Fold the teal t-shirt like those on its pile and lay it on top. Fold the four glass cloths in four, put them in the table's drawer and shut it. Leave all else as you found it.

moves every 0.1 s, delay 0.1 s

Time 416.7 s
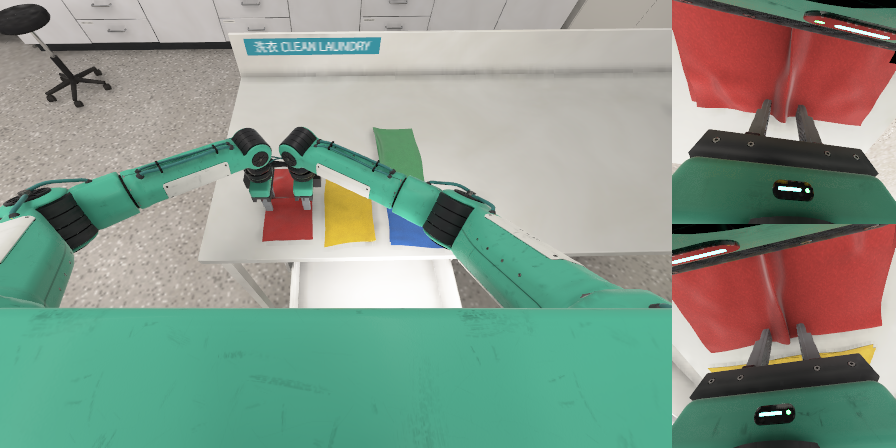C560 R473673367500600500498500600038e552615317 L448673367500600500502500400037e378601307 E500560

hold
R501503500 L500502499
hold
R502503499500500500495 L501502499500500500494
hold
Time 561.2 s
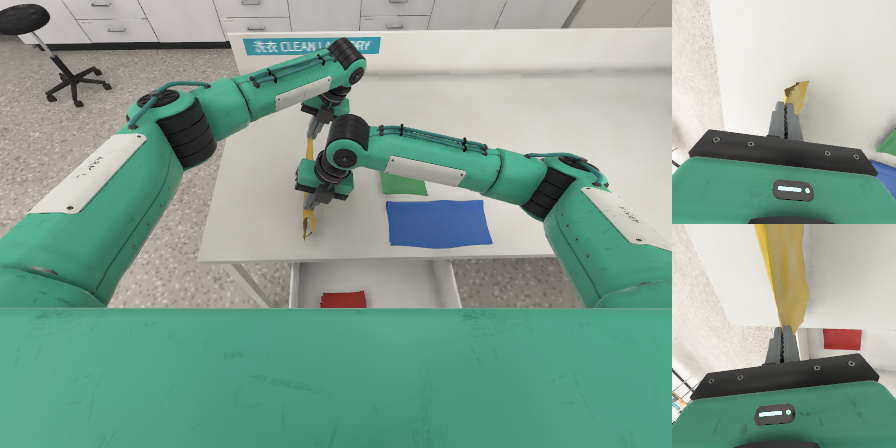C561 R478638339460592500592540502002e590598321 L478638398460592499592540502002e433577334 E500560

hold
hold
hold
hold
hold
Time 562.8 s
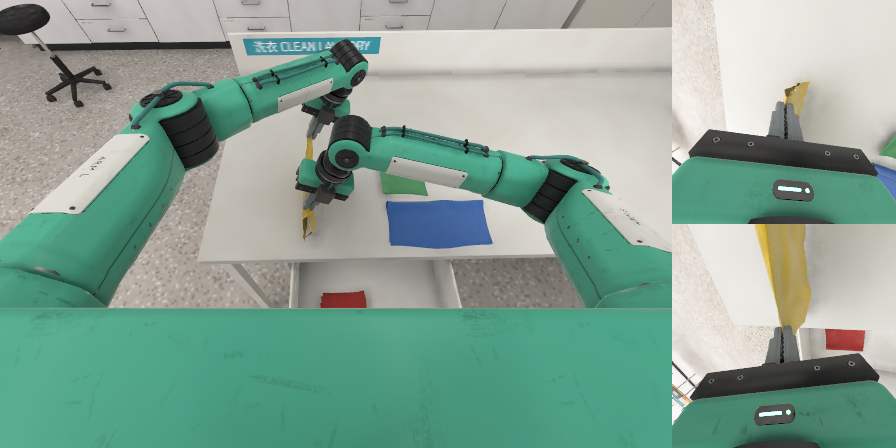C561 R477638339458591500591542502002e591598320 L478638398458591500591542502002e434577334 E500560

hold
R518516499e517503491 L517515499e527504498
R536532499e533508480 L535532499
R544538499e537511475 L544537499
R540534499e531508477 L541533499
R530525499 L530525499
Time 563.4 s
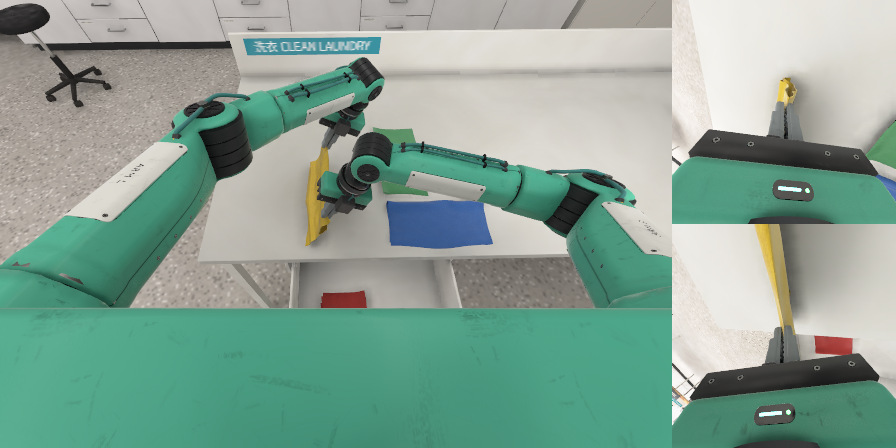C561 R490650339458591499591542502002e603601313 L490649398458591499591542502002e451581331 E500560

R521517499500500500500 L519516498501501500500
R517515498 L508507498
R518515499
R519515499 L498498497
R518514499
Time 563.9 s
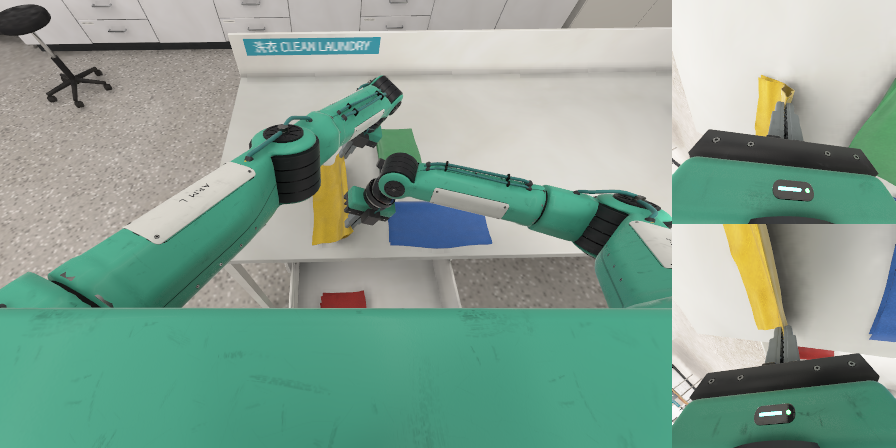C561 R503661340457590500590543502002e612603304 L500658399457591499591543501002e476583322 E500560

R513510499
hold
R500500497
hold
hold
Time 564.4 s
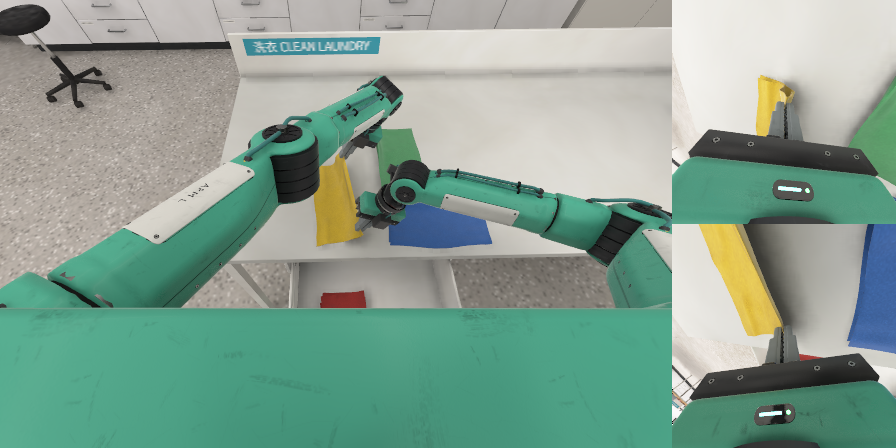C561 R509666340457590500590543502002e616603301 L501658398458591499591542501002e476583322 E500560

R499500498 L498500498501500498500
R499501498 L500503497501500496500
R499503498 L502507497500500493500
R499504498 L505510497500500491500
R500505498499500499500 L507512497500500490500
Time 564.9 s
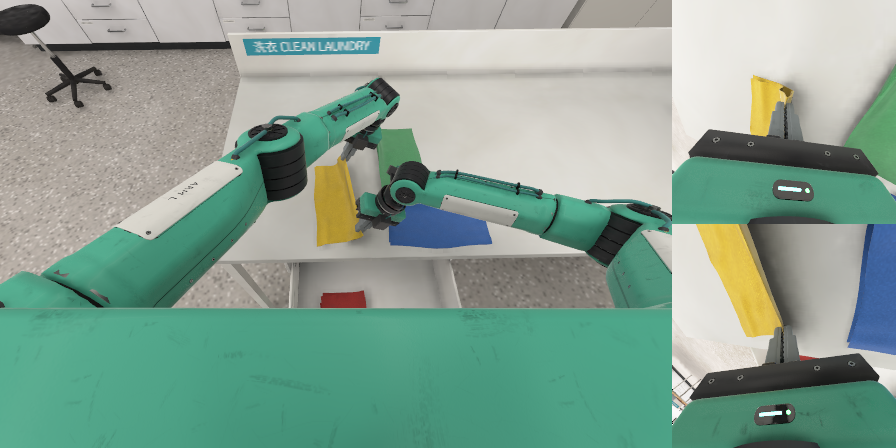C561 R509667340457590500590543502002e617604300 L502661398465594499594535502002e470584324 E500560

R500505498 L507513497501500489500
R499504499 L507513497501500489500
R499504499 L506512498500500490500
R500504499 L506510497500500491500
R501503499 L505506497500500493500
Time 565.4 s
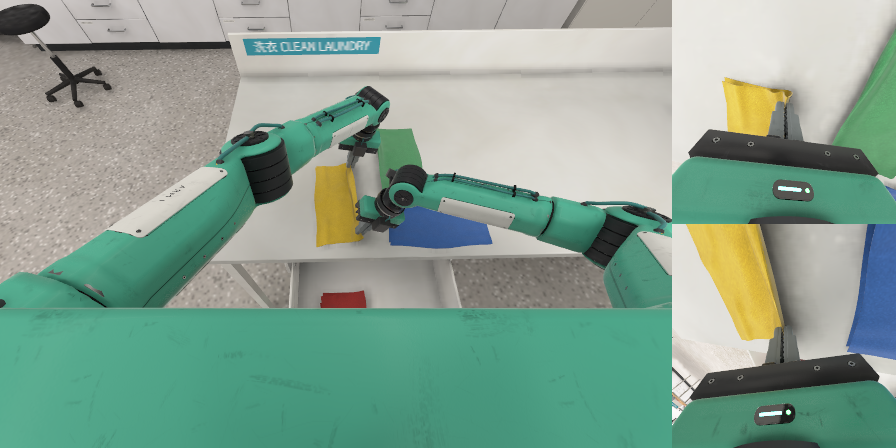C561 R510670340458591499591542501002e616605300 L507668398481598500598519502002e463589325 E500560

L502502498500500496500
L500500498
hold
hold
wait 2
R498499499 L498498497
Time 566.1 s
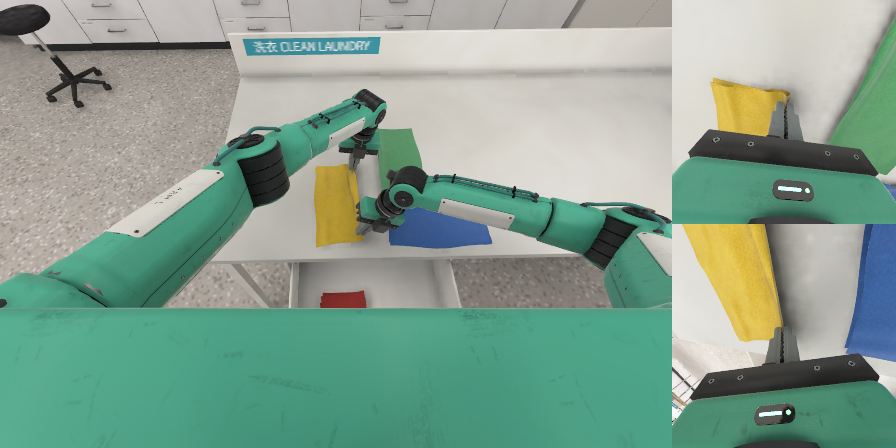C561 R510671340458591499591542501002e616605300 L508670398487599500599513502002e461590325 E500560

L497498496
R498499500
hold
hold
hold
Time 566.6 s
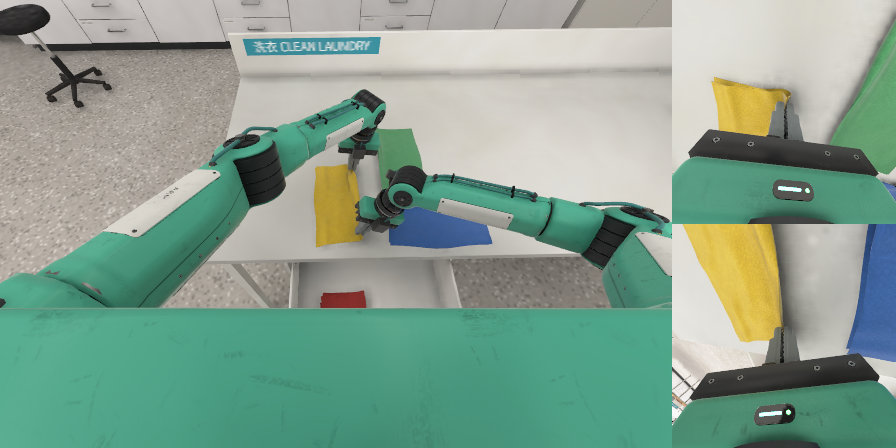C561 R509671340458591499591542501002e616605300 L508670398487599500599513502002e460591326 E500560

R499499499500500500512 L498498498500500500512
hold
hold
hold
R500499499500500500512 L499499498501500499512
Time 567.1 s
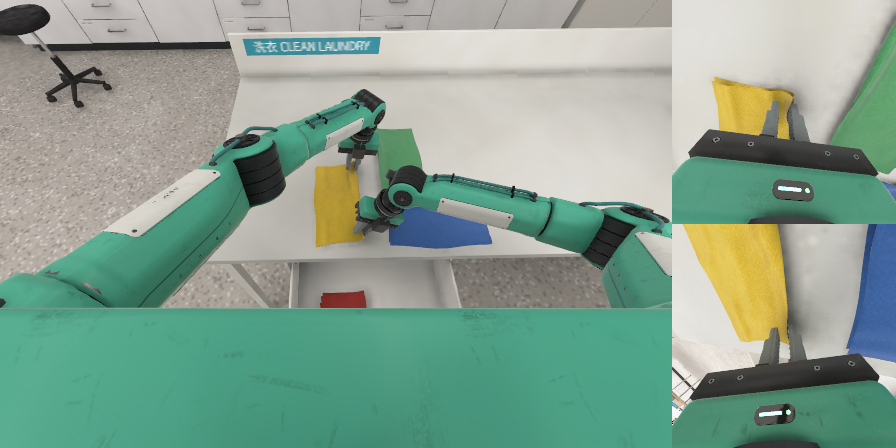C561 R509671340458591499591542501014e615605300 L508670397487599500599513502014e460591326 E500560

hold
L499498498500500500500
L499498498
hold
hold
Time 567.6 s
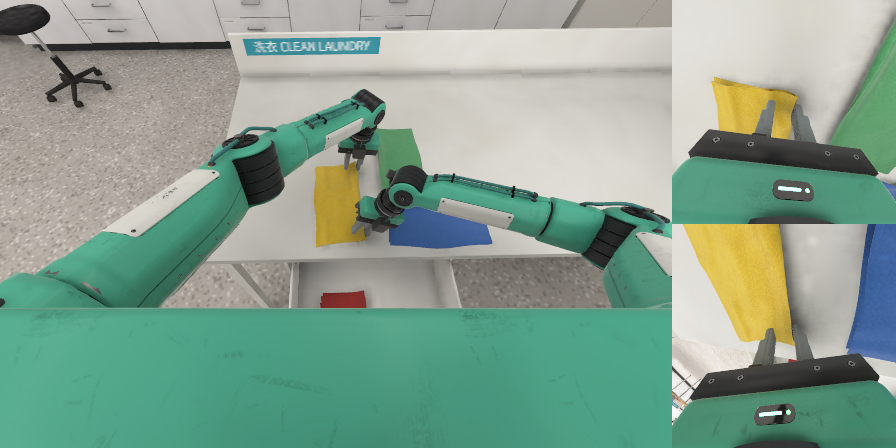C561 R509671340458591499591542501026e616605300 L508670398488599500599512502026e459591326 E500560

R504491499 L502490498
R509483499e509488501 L505481498
R512480499501499499500 L506477498500501500500
R512480499501496498503 L504479498499503500503
R510484500503491497500 L498484497499509499500
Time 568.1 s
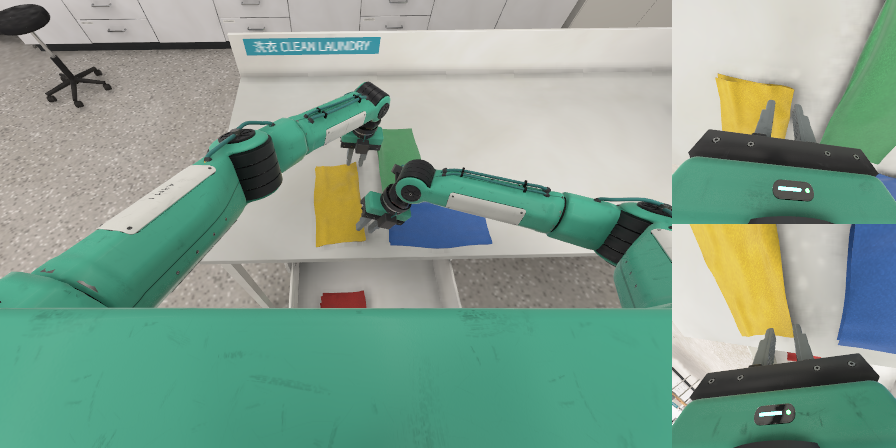C561 R513665340459591499591541502026e619601300 L510664397487599500599513501026e458588327 E500560

R507489501504486495505 L492490496499514497503e479497507
R504492502504485494500 L486493496499516497500
R504492504505484494504 L482493495499516497503
R505493504505484494500 L480494493499516497500
R504494504504484494503 L478495492499516497503
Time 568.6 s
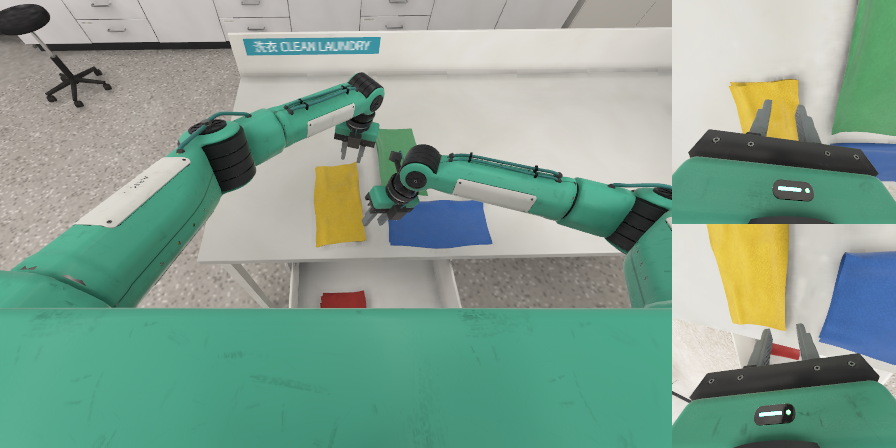C561 R518659341467594497591532527036e620595303 L506659396491600501597509476036e445587330 E500560

R503495505504484494500 L477496492498516497500
R503495507505485494503 L476496492498516498503
R503496507505485494500 L477497491499516498500
R502497507504484494503 L479498490499516497503
R501497508505484494500 L482498490499516497500
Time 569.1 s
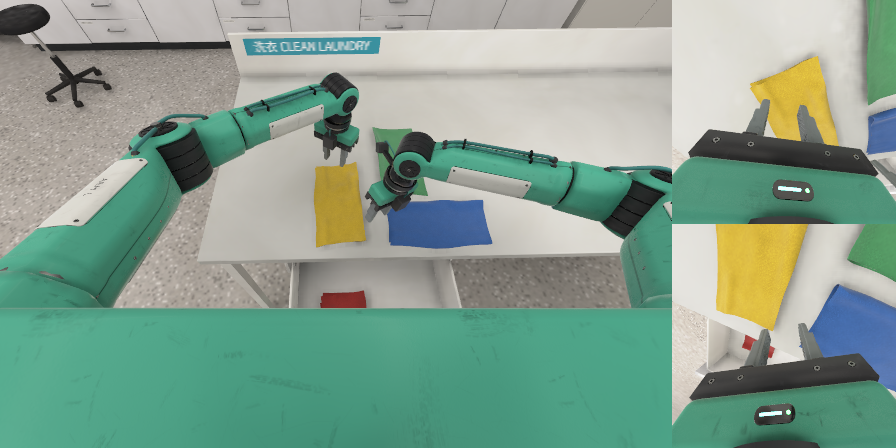C561 R520657345479598497581519556042e617591308 L494657392496600501585504447042e426589330 E500560

R501498508505485495500e491491511 L485498490499516498503
R500499508503484496500 L488499490499517499500
R499499509502483496505 L490500489499517500503e487497498
R497500510502483496500 L491500488499517500500e489497499
R495500511501483497503 L491500487500517500503e488499498
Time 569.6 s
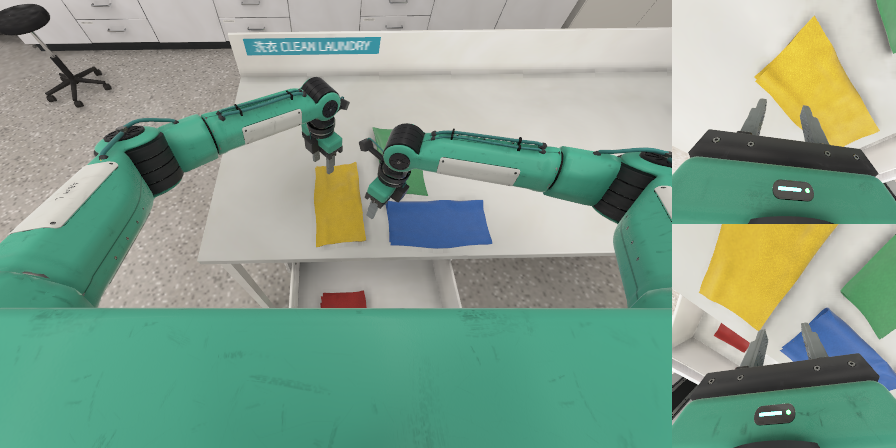C561 R521656350488599499560508579050e612587314 L486657387500600500564500423051e414589329 E500560

R495500512501483497500 L491500485500517500500e487500497
R494501513501484497503 L492500484500516500503e488500497
R492502514501484496500 L494501484500517500500
R491501515502483496503 L494502484499517500503
R491501515502483497500 L495503483499517500500
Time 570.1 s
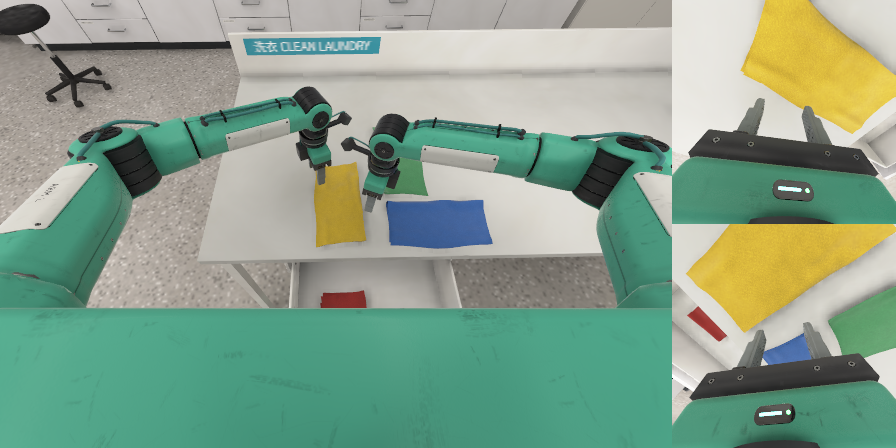C561 R518658358495600498532503595056e604585320 L482657379500600501535501406057e405588327 E500560

R491504514501484497500 L497504483500516500500
R490508514501485498500 L500507483500514500500
R489512513501488499500 L502511484500512500500
R490514510501492499500 L503513488500509500500
R492512507501495500500 L503511492500505500500
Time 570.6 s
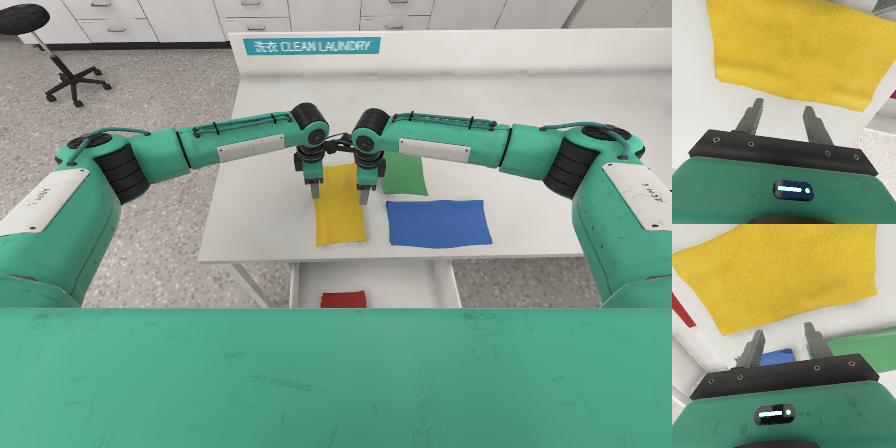C561 R512662366500600499503501600059e594585325 L481661371500600500507500400060e401590325 E500560

R496507503500497500500 L502506495500503500500
R499501500500499500500
R500499499
hold
hold
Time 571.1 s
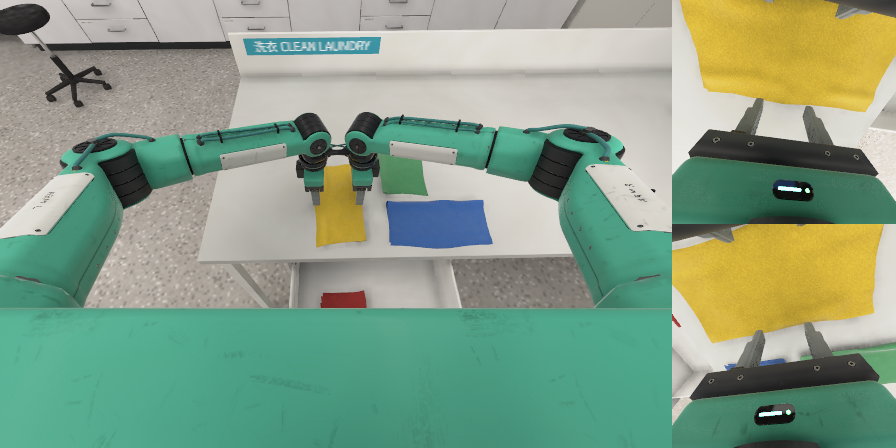C561 R510665368500600500498500600059e590587326 L482665368500600500501500400060e402591324 E500560

hold
hold
R501499499 L501500500
hold
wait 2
R500502499 L501502499
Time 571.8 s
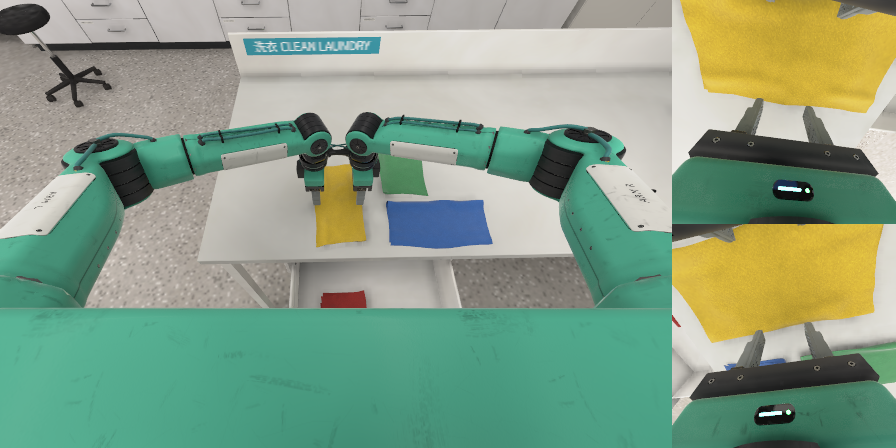C561 R510665368500600500498500600059e591587325 L482665369500600500501500400060e402592324 E500560

R499507499 L502507498
R499511500 L503511497
R499512500 L504512498500499500500
R499511500 L503511498
R500508500 L502508498
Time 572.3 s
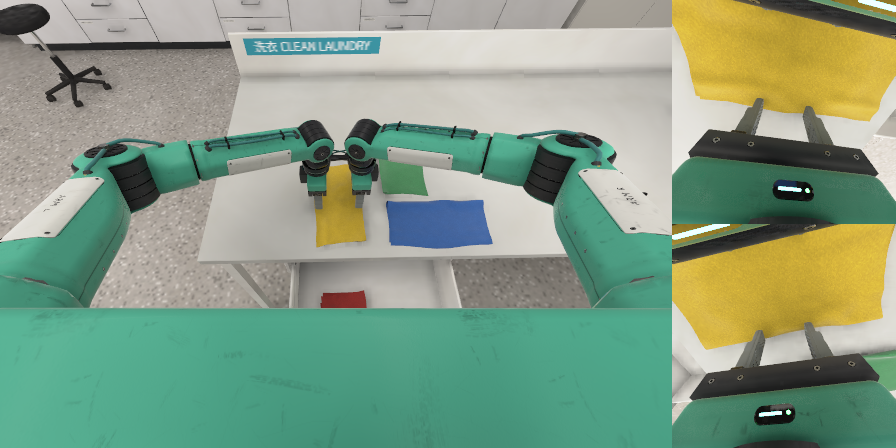C561 R510670369500600500498500600059e589589325 L484670368500600500502500400060e404594324 E500560

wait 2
L500499499
R500499499
hold
R500500499 L500500499
R500502499 L500502499
R500503499 L500503499
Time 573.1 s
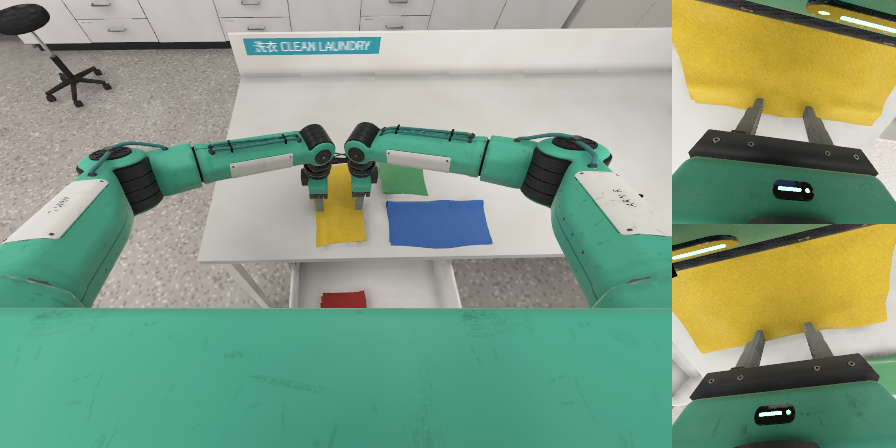C561 R510672369500600500498500600059e589591325 L484672368500600500502500400060e405595324 E500560

R500502499 L500502499
R500502499 L500502499
R500503499 L500503499
R500503499
hold
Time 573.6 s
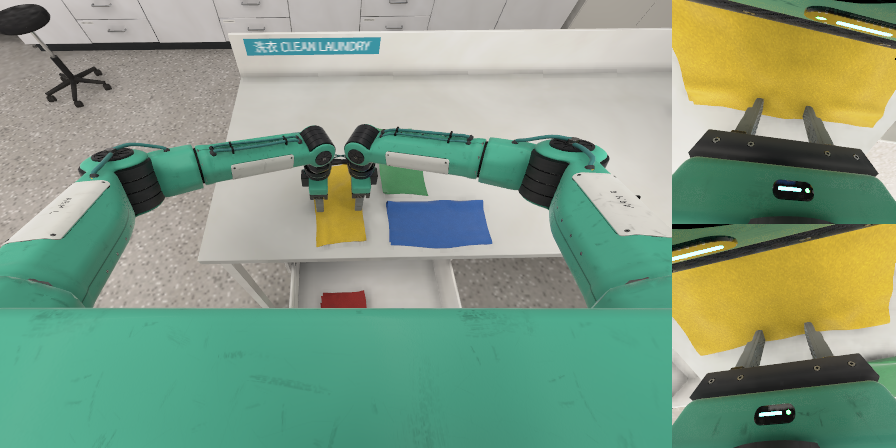C560 R510674369500600500498500600059e588591325 L484673368500600500502500400060e405596324 E500560

hold
R500503499500501500495 L500502499500500499494
hold
R500503499500500500500
hold
R500502499500500500494 L499503499500500500495
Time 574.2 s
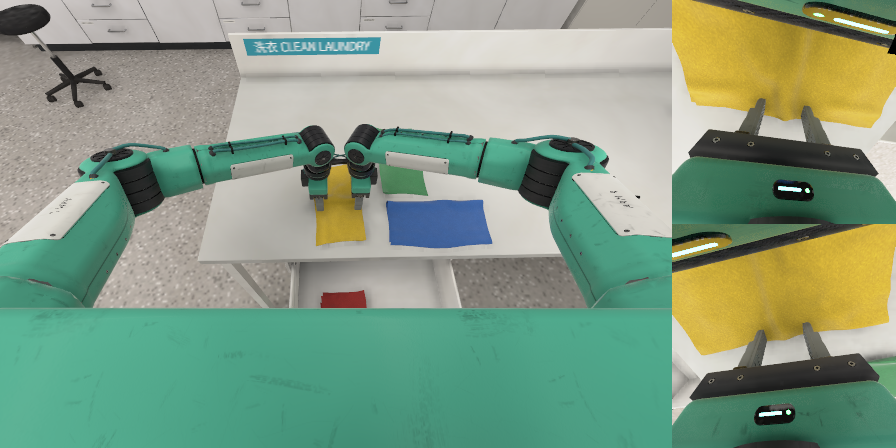C560 R510674369500600500499500600055e588591325 L484673369500600500502500400054e405596324 E500560

hold
hold
L499502499
R501503499500500500494 L499502499500500500494
hold
hold
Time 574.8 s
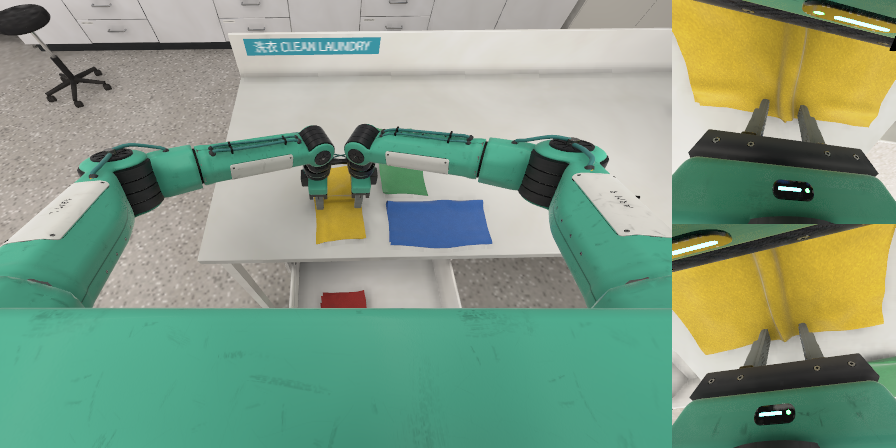C560 R510674369500600500498500600043e588591325 L484673369500600500502500400043e405596324 E500560

L500503499
R501502499500500499494 L500503499500500500494
hold
R500503499
hold
R500503498500500500495 L499502499500500500494
